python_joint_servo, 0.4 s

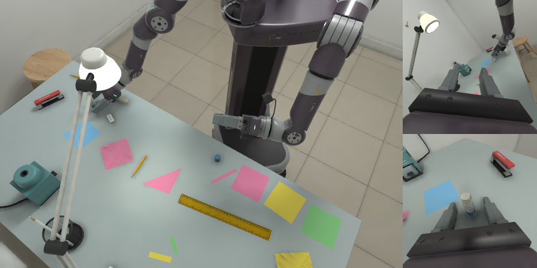R joints 104 85 46 24 138 40 19, 17 -762 32, 24 -83 -50, -96 -27 0, 61. L joints -41 88 6 59 -73 -83 156, 332 -328 239, -38 -92 3, -61 22 -76, 47. Torso joints 823. Camera 784 -468 895, -53 11 -84, 20 98 0
right.servo_j([1.815, 1.492, 0.802, 0.424, 2.406, 0.701, 0.329])
right.gripper.move(0.061)
left.servo_j([-0.712, 1.534, 0.099, 1.028, -1.268, -1.452, 2.729])
left.gripper.move(0.047)
torso.move(0.823)

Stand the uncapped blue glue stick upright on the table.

right.servo_j([1.862, 1.242, 1.029, 0.550, 2.423, 0.790, 0.245])
